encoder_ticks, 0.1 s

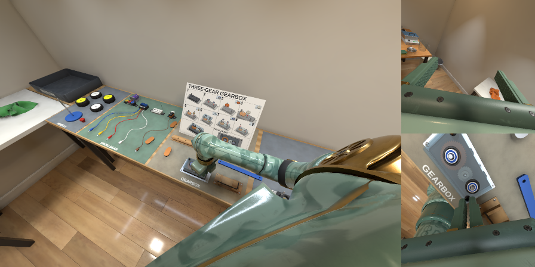R joints 15 32 -36 117 82 -132 -100, 330 -198 62, -1 1 -100, 24 -97 -1, 7. L joints 67 24 43 139 109 121 -59, 221 635 610, 32 95 -7, 91 -28 29, 110. Torso joints 427. Base. Head -31 48. Camera 105 -40 640, 57 -34 -75, -52 -85 0
2217,2408,1639,3381,2984,548,908,7,2806,2318,2537,3629,3290,3423,1374,110,427,0,0,2048,1692,2599

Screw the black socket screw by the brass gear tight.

2204,2389,1656,3383,2980,525,1158,0,2808,2319,2537,3629,3289,3424,1372,110,426,0,0,2048,1693,2599
